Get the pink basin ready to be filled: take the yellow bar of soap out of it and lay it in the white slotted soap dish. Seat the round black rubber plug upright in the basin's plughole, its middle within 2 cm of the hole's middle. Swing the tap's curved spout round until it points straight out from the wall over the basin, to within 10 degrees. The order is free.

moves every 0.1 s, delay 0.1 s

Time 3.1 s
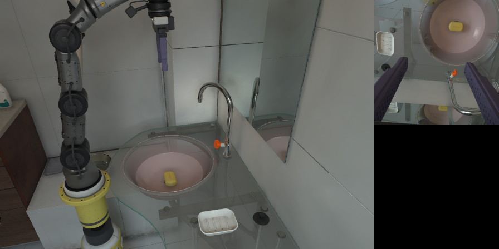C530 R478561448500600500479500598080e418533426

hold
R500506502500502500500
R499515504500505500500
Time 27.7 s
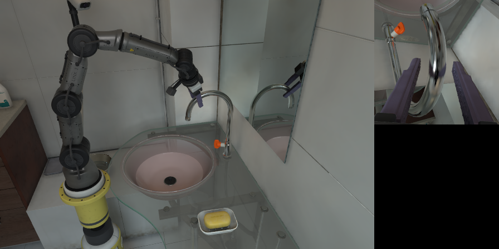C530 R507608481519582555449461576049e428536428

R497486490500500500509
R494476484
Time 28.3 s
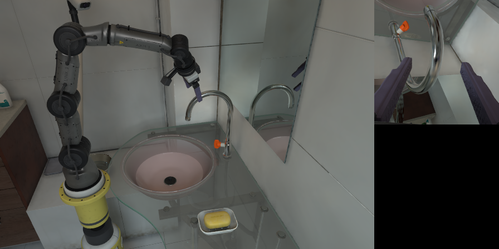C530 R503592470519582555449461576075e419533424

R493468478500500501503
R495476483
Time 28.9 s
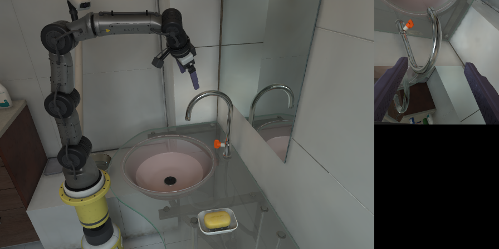C530 R500577461518582554449460577079e416533422

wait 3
R500501500
hold
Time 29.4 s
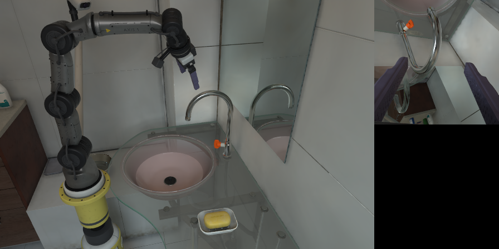C530 R500578461518582554449460577079e416533422

R500501501
hold
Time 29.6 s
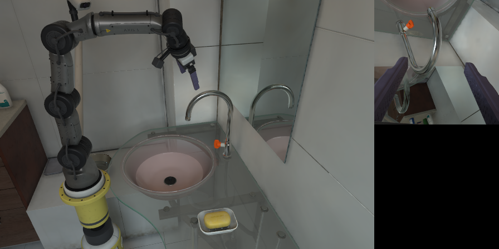C530 R500578461518582554449460577079e416533422

hold
hold
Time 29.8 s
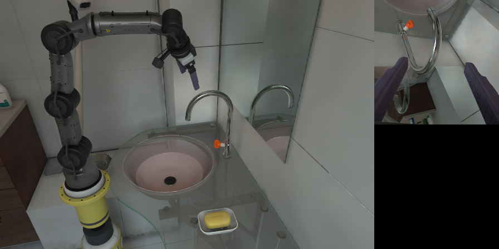C530 R500578461518582554449460577079e416533422

hold
hold
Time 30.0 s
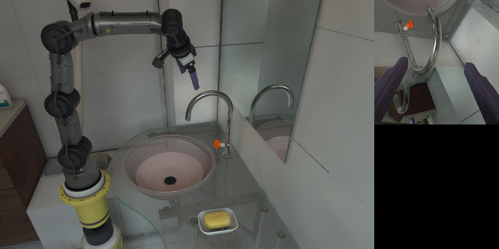C530 R500578461518582554449460577079e416533422

hold
hold
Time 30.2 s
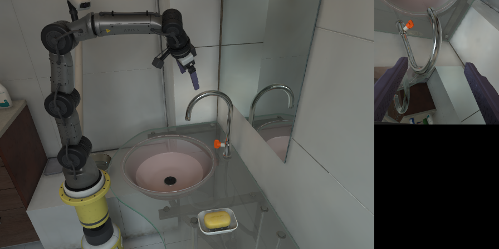C530 R500578461518582554449460577079e416533422

hold
hold
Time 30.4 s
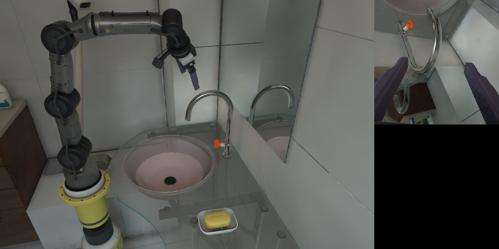C530 R500578461518582554449460577079e416533422

done
